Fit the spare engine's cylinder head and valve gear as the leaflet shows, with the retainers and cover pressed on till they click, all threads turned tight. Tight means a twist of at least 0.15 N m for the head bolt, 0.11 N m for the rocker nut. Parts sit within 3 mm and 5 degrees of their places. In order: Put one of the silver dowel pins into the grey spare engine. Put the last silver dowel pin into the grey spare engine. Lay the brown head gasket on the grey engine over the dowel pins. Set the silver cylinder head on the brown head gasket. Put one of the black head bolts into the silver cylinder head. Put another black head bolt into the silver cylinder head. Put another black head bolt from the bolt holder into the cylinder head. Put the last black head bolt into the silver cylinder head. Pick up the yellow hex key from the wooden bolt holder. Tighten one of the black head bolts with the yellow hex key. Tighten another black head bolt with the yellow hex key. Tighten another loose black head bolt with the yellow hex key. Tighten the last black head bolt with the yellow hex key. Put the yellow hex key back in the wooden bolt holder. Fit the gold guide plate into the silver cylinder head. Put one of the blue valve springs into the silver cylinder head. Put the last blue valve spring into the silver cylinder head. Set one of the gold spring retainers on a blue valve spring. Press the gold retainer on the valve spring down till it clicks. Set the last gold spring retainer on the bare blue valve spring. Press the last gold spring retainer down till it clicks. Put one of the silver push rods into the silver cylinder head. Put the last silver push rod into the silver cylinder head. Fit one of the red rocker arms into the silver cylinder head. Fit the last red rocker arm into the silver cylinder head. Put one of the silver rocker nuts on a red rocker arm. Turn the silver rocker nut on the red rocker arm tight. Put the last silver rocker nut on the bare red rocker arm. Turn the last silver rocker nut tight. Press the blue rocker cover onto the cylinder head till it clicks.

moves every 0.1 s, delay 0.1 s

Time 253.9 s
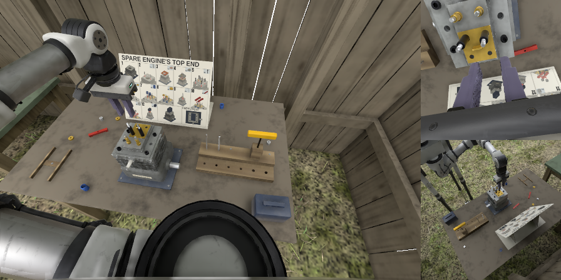C553 R426606353500600500401500514032e413548263 E500554

R447523489500497500500
R450536478500496500500
R455545471500496500500
R461549467500496500500
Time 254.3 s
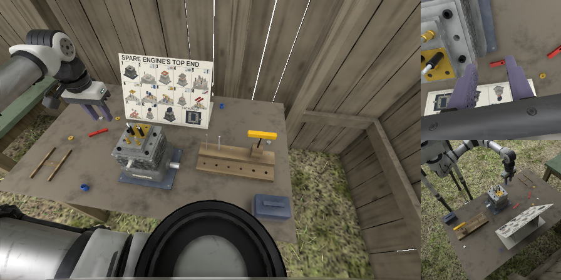C553 R406616348501600500400501509036e410556256 E500554

R464550465500496501500
R466550463500496501500
R466551463500497501500
R466551463500497500500
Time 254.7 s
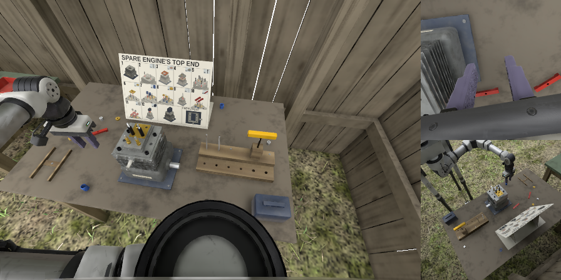C553 R394633335500600500400500504036e408563246 E500554

R468549465500497500500e500529477
R470545467500497500500
R477536474500497500500
R483524482
